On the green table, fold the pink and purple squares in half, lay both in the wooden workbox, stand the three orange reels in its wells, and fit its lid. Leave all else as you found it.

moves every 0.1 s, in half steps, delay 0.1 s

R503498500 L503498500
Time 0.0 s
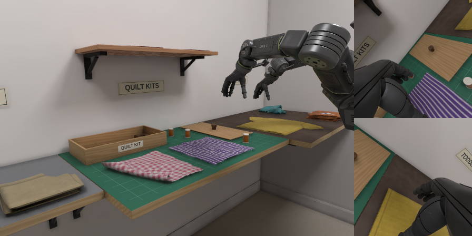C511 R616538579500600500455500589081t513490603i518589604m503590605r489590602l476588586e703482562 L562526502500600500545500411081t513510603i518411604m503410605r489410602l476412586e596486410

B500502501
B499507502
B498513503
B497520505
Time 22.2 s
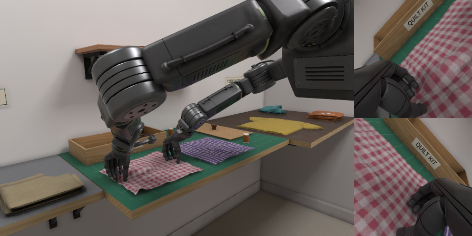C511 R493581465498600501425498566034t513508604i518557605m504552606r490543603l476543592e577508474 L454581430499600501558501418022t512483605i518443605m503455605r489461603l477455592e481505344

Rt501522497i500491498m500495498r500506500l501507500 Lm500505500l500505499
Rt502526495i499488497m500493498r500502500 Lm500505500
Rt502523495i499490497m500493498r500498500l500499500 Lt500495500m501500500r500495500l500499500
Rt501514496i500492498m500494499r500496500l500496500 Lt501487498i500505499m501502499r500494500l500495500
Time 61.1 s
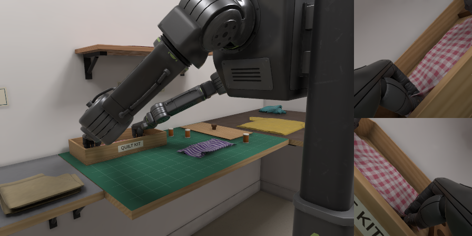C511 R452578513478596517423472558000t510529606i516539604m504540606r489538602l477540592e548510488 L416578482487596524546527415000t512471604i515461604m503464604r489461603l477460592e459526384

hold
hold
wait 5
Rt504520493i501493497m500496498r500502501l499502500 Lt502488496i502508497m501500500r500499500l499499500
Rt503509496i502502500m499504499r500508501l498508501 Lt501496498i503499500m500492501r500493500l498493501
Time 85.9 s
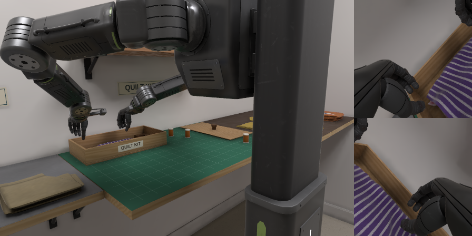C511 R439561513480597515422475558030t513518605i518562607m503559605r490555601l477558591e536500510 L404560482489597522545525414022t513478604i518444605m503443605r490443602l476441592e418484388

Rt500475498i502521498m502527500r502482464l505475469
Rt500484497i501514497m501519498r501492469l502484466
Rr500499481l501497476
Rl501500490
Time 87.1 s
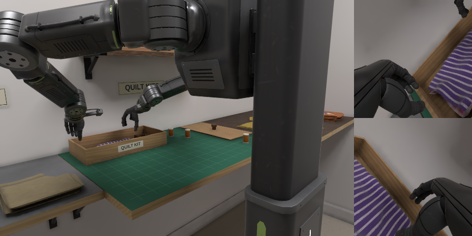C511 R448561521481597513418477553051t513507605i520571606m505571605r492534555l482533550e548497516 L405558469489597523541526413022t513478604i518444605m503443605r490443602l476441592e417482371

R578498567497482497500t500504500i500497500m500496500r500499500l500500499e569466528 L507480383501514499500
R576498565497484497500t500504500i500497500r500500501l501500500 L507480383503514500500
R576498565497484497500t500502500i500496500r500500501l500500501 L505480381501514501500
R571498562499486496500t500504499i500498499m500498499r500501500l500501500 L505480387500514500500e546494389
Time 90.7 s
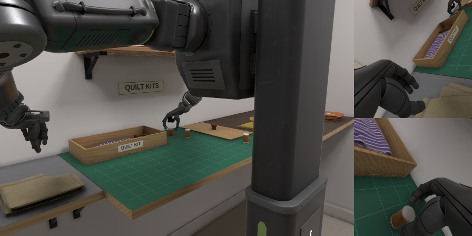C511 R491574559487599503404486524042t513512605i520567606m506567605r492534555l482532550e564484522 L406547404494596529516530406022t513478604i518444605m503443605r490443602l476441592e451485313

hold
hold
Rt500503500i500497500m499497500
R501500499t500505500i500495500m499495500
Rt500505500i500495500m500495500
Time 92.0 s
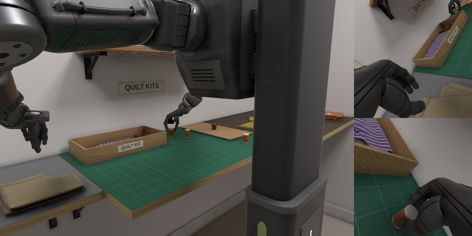C511 R491575559486599503404486524023t513520605i520555606m505556605r492534555l482532550e564484522 L406547404494596529516530406022t513478604i518444605m503443605r490443602l476441592e451485313

Rt501517496i499492498m500494498l501500498
Rm500493498l501500498
Rr500500498l501500498
Rr500500498
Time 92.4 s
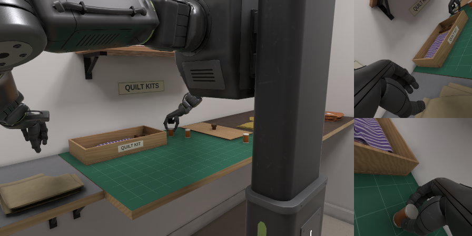C511 R491575559486599503404486524021t512522605i520555606m505556605r492534552l483533547e564484522 L406547404494596529516530406022t513478604i518444605m503443605r490443602l476441592e451485313

Rr500500498l500500498
hold
Rr500500498l500500498
R501496499
R501490499
R500480497t502515495r500501498l500501499
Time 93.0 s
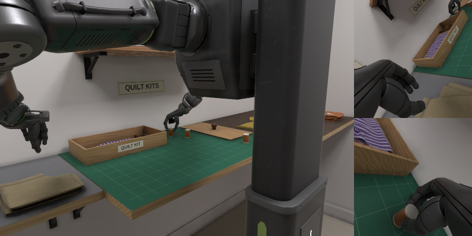C511 R491574559486599503404486524021t512522605i520555606m505556605r492534549l482533544e564484522 L406547404494596529516530406022t513478604i518444605m503443605r490443602l476441592e451485313

R490462493500498500500
R478446488
R459432481500496500500 L501498499
R444426473500494500500
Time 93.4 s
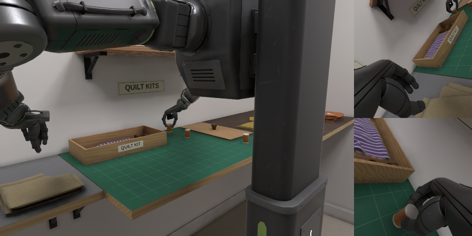C511 R487566557486599503404486522021t513522604i520555606m505556605r492535548l482534543e562476523 L406547404494596529516530406022t513478604i518444605m503443605r490443602l476441592e451485313

R430434467500492500500
R420448463500492500500
R410468459500490500500
R406482457500490500500
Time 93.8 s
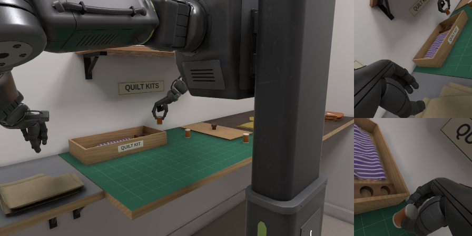C511 R472556551486599503403486517021t513522604i520555606m505556605r492535548l482534543e551468520 L406547404494596529516530406022t513478604i518444605m503443605r490443602l476441592e451485313

R412496457500490500500
R422504462500492500500
R441506471499494501500
R462504481
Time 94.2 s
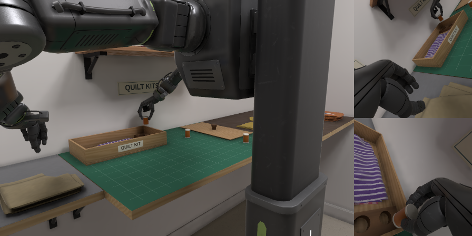C511 R457556544487599502402487512021t513522604i520555606m505556605r492535548l482534543e538470515 L406547404495596529516530406022t513478604i518444605m503443605r490443602l476441592e451485313

R485502490
R496500496501500501500
hold
hold
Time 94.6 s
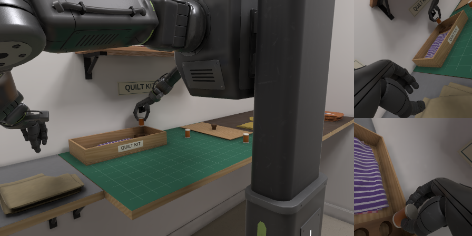C511 R454557542486599502402486511021t513522604i520555606m505556605r492535548l482534543e536472514 L406547404494596529516530406022t513478604i518444605m503443605r490443602l476441592e451485313

hold
R503508500
R504520502
R504540502
R504552502
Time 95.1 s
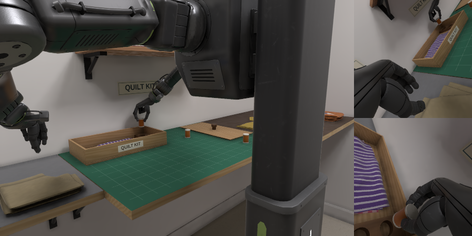C511 R454559543486599502402486511021t513522604i520555606m505556605r492535548l482534543e536475514 L406547404494595529516530406022t513478604i518444605m503443605r490443602l476441592e451485313

R503554500
R504548499e497556497
R504538499e503548497
R506532500e502540496
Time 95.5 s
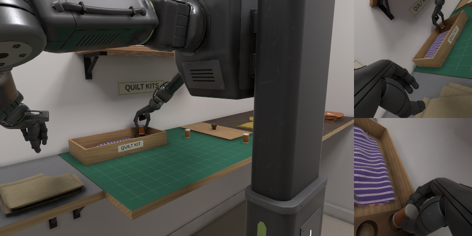C511 R455569543486599501402486511021t513522604i520555606m505556605r492535548l482534543e536484514 L406547404495596529516530406022t513478604i518444605m503443605r490443602l476441592e451485313

R503522500
R501514499
Rt502514496i498491497m499492497r499501499l500501499
hold
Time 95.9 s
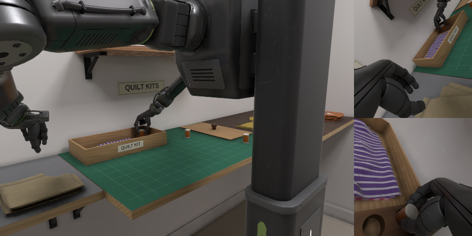C511 R455573543486599501402486511021t513522604i520555606m505556605r492535548l482534543e536488513 L406547404494596529516530406022t513478604i518444605m503443605r490443602l476441592e451485313

hold
Rt501512497i499494498m500495498
Rt500504500i500498500m500499500
Rt499500500i500501500m500501500
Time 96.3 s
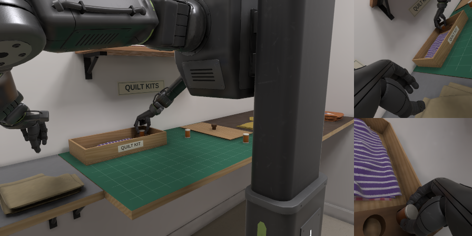C511 R455573543486599502402486511022t513521604i519555605m505555605r491536547l482535543e536488513 L406547404494596529516530406022t513478604i518444605m503443605r490443602l476441592e451485313

Rt500499500i500501500m500502500
Rt500499500i500502500m500502500
Rt500498500i500502500m500503500
Rt500497500i500503500m500503500
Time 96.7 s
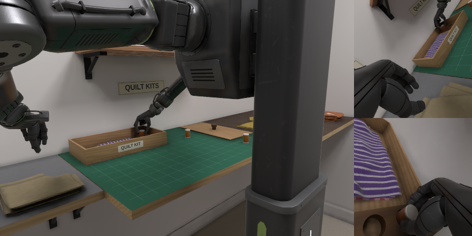C511 R455573543486599502402486511026t513519605i519557605m505558605r491536547l482535543e536488513 L406547404494596529516530406022t513478604i518444605m503443605r490443602l476441592e451485313

Rt500498500i500504500r500500501l500500501
Rr500499503l500498504
Rm501501500l500499503
Rr500499505l501498503
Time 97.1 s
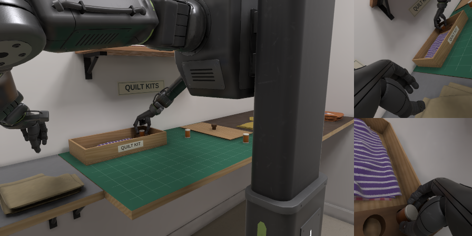C511 R455573543486599502402486511031t513517605i520561606m505560605r491535549l482534545e536488513 L406547404494596529516530406022t513478604i518444605m503443605r490443602l476441592e451485313

Rl501500504
Rr500500503
hold
Rr500500502l500500501
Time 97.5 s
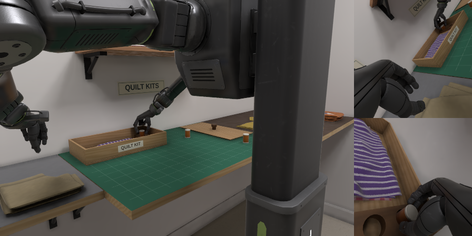C511 R455573543486599502402486511032t513517605i520561606m506561605r491534554l482533549e536488513 L406547404494596529516530406022t513478604i518444605m503443605r490443602l476441592e451485313

hold
R503498500
R503488500
R506474500
R511454500
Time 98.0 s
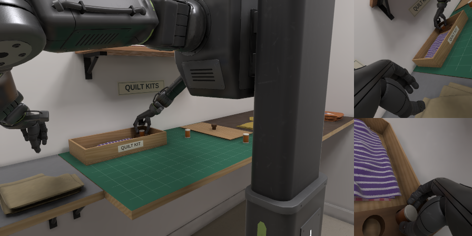C511 R455570543486599502402486511032t513517605i520561606m506561605r491534555l482533550e536486513 L406547404495596529516530406022t513478604i518444605m503443605r490443602l476441592e451485313

R521442502
R547444505500502500500
R573456510500504500500
R600474512500506500500
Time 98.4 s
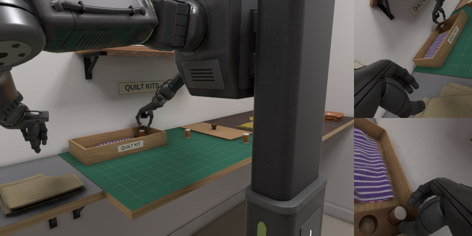C511 R462562544486599502402486513032t513517605i520561606m506561605r491534555l482533550e544475518 L406547404495595529516530406022t513478604i518444605m503443605r490443602l476441592e451485313

R619488514499506499500
R628496515499508499500
R630500517497508500500
R630500517499508501500
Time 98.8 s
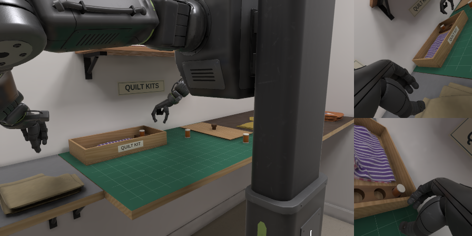C511 R483560546486599503403486518032t513517605i520561606m506561605r491534555l482533550e564471523 L406547404495595529516530406022t513478604i518444605m503443605r490443602l476441592e451485313

R630500517500506500500
R623500515499506499500
R610500514499506499500
R586502509499506499500
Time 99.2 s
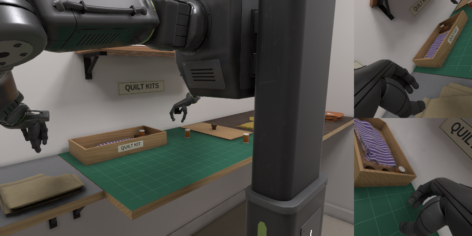C511 R505560549486599503403486522032t513517605i520561606m506561605r491534555l482533550e584470522 L406546404494595529516530406022t513478604i518444605m503443605r490443602l476441592e451485313

R559500507
R532500505
hold
hold
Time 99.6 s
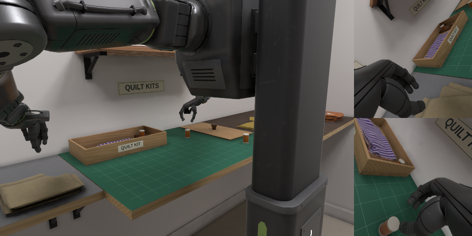C511 R513560550486599503404486523032t513517605i520561606m506561605r491534555l482533550e590470521 L406547404494596529516530406022t513478604i518444605m503443605r490443602l476441592e451485313

R501500499
hold
R501502499t500498500i500502500m500503500
R501508499t500495500i500505500m500506500
R501520499
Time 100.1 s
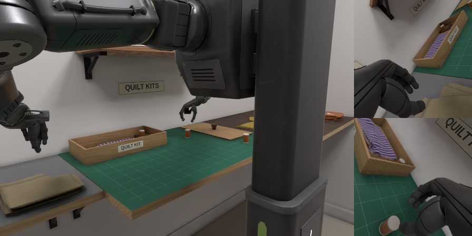C511 R513561550487599503404486523036t513515605i520563606m506564605r491534555l482533550e590470521 L406547404494596529516530406022t513478604i518444605m503443605r490443602l476441592e451485313

R503538500
R503554500
R503558500
R503552500
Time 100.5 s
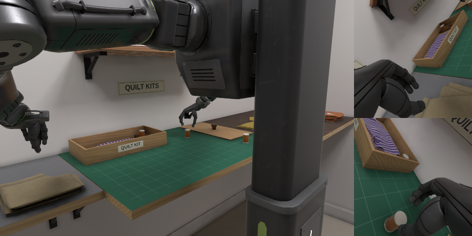C511 R513569550487599503404486523042t513512605i520566606m506567605r491534555l482533550e589478521 L406547404494596529516530406022t513478604i518444605m503443605r490443602l476441592e451485313

R503536500
R501522499
hold
R501504499
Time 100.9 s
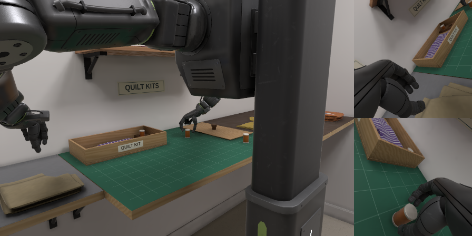C511 R513575550487599503404486523042t513512605i520566606m506567605r491534555l482533550e589483521 L406547404494596529516530406022t513478604i518444605m503443605r490443602l476441592e451485313

hold
hold
hold
R501498499t500507500i500495500m500495500
hold
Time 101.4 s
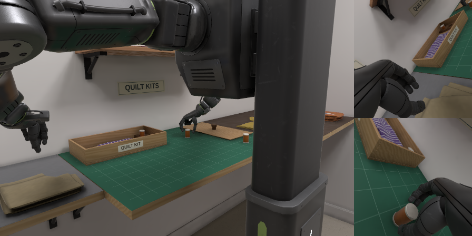C511 R513575551487599503404486523040t513513605i520565606m506566605r491534555l482533550e589483521 L406547404494596529516530406022t513478604i518444605m503443605r490443602l476441592e451485313

Ri500495500m500495500
Rt500505500i500494500m500495500
Rt500504500i500494500m500495500
Rt500504500i500494500m500495500
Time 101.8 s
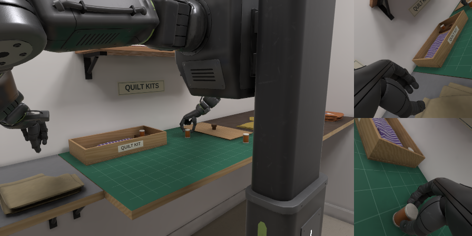C511 R513575550487599503404486523025t513521605i520558606m506559605r491534555l482533550e589483521 L406547404494596529516530406022t513478604i518444605m503443605r490443602l476441592e451485313

Rm500495500
Rt500501500i500498500m500499500
Rt500508498i500496499m500498499
Rt501514496i499494498m499496498r500500498l501500498
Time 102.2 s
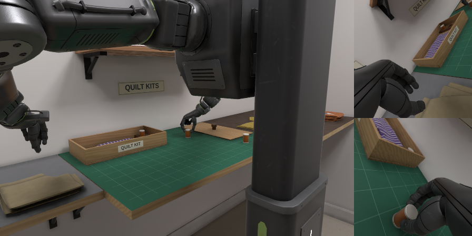C511 R513575550487599503404486523024t513521605i520556606m506557605r491534555l482533550e589483521 L406547404494596529516530406022t513478604i518444605m503443605r490443602l476441592e451485313

Rt501517495i499492497m499493497
Rr500500498
Rt502515496i499491498m500492498r500500498l501500498
Ri499491498m500493498r500500498
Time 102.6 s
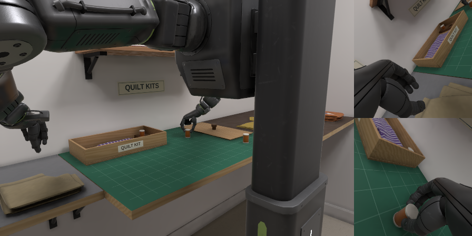C511 R513575550487599503404486523021t512523604i520556605m505557605r491534552l483533547e589483521 L406547404494596529516530406022t513478604i518444605m503443605r490443602l476441592e451485313

Rr500500498l500500498
hold
Rr500500498l500500498
hold
R501494499
R499488499r500501498l500501499
R490474496
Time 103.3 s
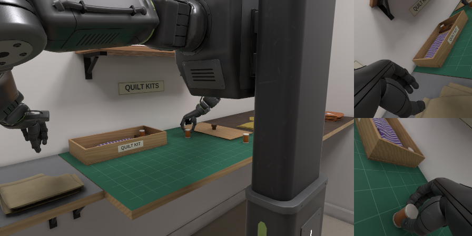C511 R513575550487599503404486523021t513522605i520555606m505556605r492534549l482533544e589482521 L406547404494596529516530406022t513478604i518444605m503443605r490443602l476441592e451485313

R478460491
R458450482
R435444476
R420442469
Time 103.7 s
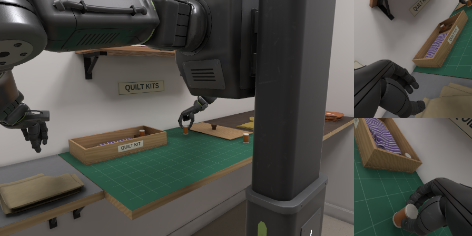C511 R507567549486599503404486523021t513522605i520555606m505556605r492535548l482534544e584475522 L406547404494596529516530406022t513478604i518444605m503443605r490443602l476441592e451485313

R412444466500502500500
R407450464
R405460464
R400472463
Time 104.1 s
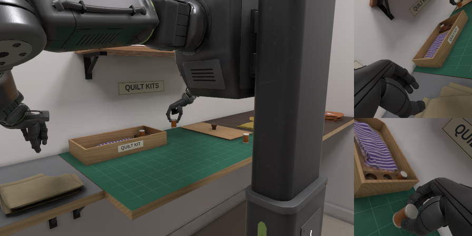C511 R491558543487599503404486524021t513522605i520555606m505556605r492535548l482534544e569466523 L406547404494596529516530406022t513478604i518444605m503443605r490443602l476441592e451485313

R399486461500502500500
R402496464
R412502466
R428504472
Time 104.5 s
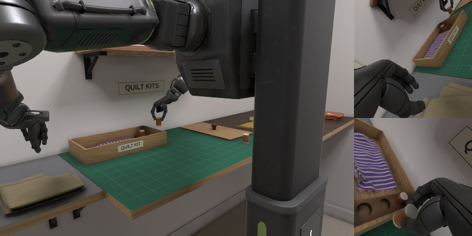C511 R472556536487599503404487525021t513522605i520555606m505556605r492535548l482534544e552464520 L406547404494596529516530406022t513478604i518444605m503443605r490443602l476441592e451485313

R452504479
R472502488
hold
hold
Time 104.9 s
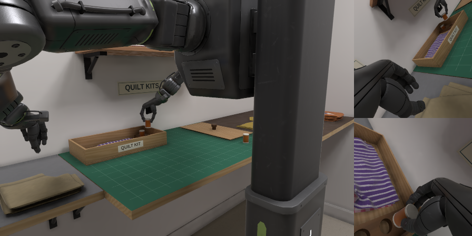C511 R463557533487599503404487525021t513522605i520555606m505556605r492535548l482534544e545466518 L406547404494596529516530406022t513478604i518444605m503443605r490443602l476441592e451485313

hold
R503510500
R503522500
R503540500
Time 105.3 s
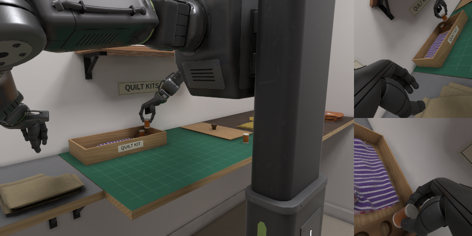C511 R463558533487599503404487525021t513522605i520555606m505556605r492535548l482534544e545467518 L406547404494596529516530406022t513478604i518444605m503443605r490443602l476441592e451485313

R503550500
R504554499
R504548499
R503538500
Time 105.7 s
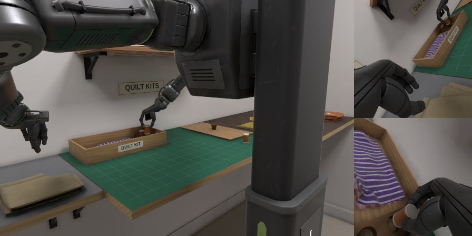C511 R463567533487599503404487525021t513522605i520555606m505556605r492535548l482534544e545476518 L406547404494596529516530406022t513478604i518444605m503443605r490443602l476441592e451485313

R503530500
R503522500
R503514500
R503506500
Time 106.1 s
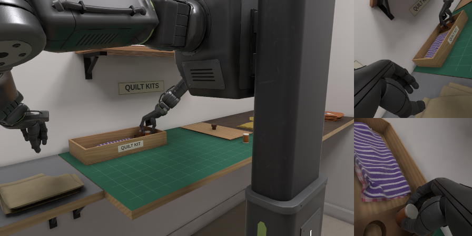C511 R463572533487599503404487525021t513522605i520555606m505556605r492535548l482534544e545481518 L406547404494596529516530406022t513478604i518444605m503443605r490443602l476441592e451485313

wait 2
Rt501512497i499493498m500495498r500501499l500501499
Rt500504499i499498499m500498499l500501500
Rt500499500i500501500m500501500r500499500l500500501
Rt500499500i500501500m500501500r500499501l500499501
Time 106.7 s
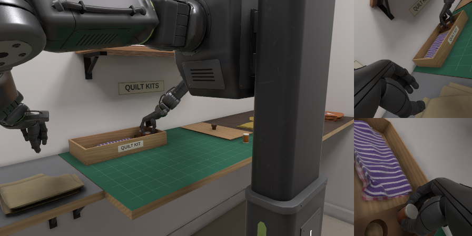C511 R463573533487599503404486525023t513521605i520556605m505557605r492536547l482535543e545482518 L406547404494596529516530406022t513478604i518444605m503443605r490443602l476441592e451485313

Rt500498500i500502500m500502500
Rt500498500i500502500m500503500
Rt500496500i500504500m500504500
Rt500497500m500502500r500500501l501500501
